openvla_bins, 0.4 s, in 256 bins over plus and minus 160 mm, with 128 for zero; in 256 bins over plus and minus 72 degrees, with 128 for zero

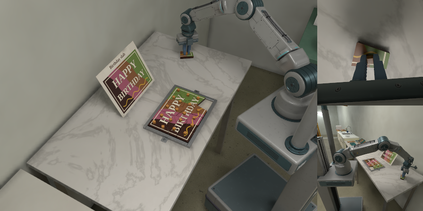R 156 -301 1779, 1 68 73, 95 -23 21, 12. Base. Camera 1124, 0 -68 -73

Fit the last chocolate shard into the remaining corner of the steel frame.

128 125 125 128 128 128 26 128 128 128
